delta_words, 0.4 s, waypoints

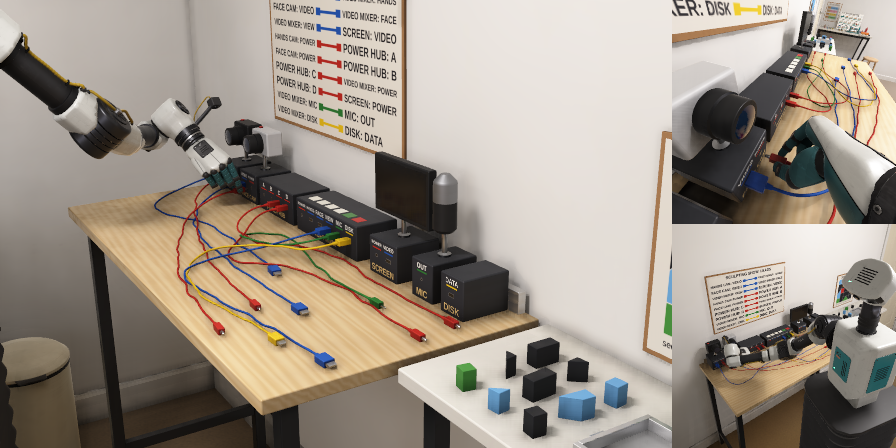R -249 554 2006, 42 88 23, 49 -1 -87, 1, tips 15 36 124, 16 59 125, 7 45 63, -10 43 56, -22 42 51. Base. Camera 600, -1 31 95, 100 3 0

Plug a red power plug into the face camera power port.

R right 0 close 1t501506498i501493498m500500502r500499501l500500501 B500500500
